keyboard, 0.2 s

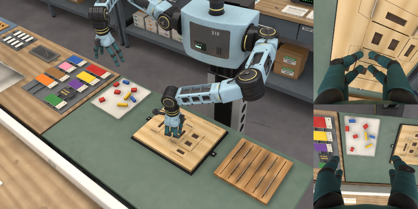R -307 829 1236, 0 100 0, 81 0 -58, 112, tips 19 -66 131, 19 66 131, -19 66 131, -19 -66 131. L -30 1059 951, 1 100 4, 37 -4 93, 10, tips 18 13 131, 19 -13 130, -19 -13 130, -19 12 130. Base. Camera 1124, -7 68 73, 99 10 0

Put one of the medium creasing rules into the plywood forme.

L> d36 s29 k1 q7 z2
